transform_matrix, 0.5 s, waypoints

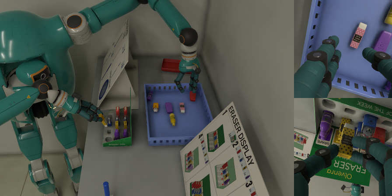R 329 205 101, 31 73 -61, -95 18 -26, 15, tips 0 -14 145, 12 20 146, -12 17 145. L 335 622 116, 16 6 -99, -12 -99 -8, 31, tips 0 36 144, 12 -14 157, -12 -10 156. Base. Camera 1104 35 862, -68 34 -65, 43 90 2
right matrix: 0.081 -0.948 0.307 0.329 -0.660 0.180 0.730 0.205 -0.747 -0.261 -0.611 0.101; gripper: 0.015; thumb: 0.000 -0.014 0.145; index: 0.012 0.020 0.146; middle: -0.012 0.017 0.145
left matrix: 0.980 -0.125 0.157 0.335 -0.136 -0.989 0.061 0.622 0.148 -0.082 -0.986 0.116; gripper: 0.031; thumb: 0.000 0.036 0.144; index: 0.012 -0.014 0.157; middle: -0.012 -0.010 0.156
base: 0.000 0.000 0.000

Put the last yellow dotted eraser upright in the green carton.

right matrix: 0.093 -0.946 0.311 0.331 -0.644 0.181 0.743 0.212 -0.759 -0.270 -0.592 0.079; gripper: 0.001; thumb: 0.000 -0.008 0.143; middle: -0.012 0.009 0.142
left matrix: 0.865 -0.495 0.084 0.305 -0.502 -0.850 0.156 0.683 -0.006 -0.177 -0.984 0.082; thumb: 0.000 0.037 0.144; middle: -0.012 -0.011 0.156
